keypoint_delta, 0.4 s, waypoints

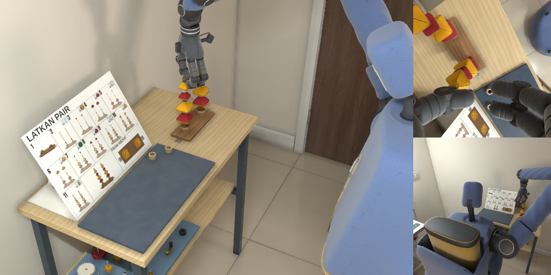R -49 940 1559, -2 100 1, 47 2 -88, 20, tips 0 -21 157, 15 21 160, -15 21 160. Base. Camera 1945, 0 60 80, 100 -1 0

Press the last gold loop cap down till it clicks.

R499506503501501499505499491t500499504i500500500m500500500 B500500500
